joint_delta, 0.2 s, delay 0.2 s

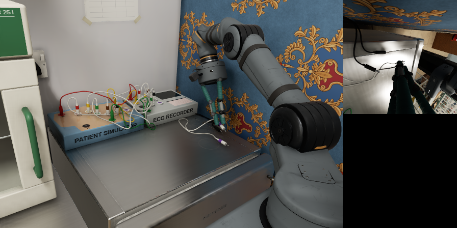R joints 50 -32 57 47 -53 133 -22, 487 -252 64, -48 8 -87, -63 -72 29, 13. Torso joints 689. Camera -55 392 451, 72 -56 -41, -60 -80 5

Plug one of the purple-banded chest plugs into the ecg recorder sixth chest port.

R569372426477586393660487
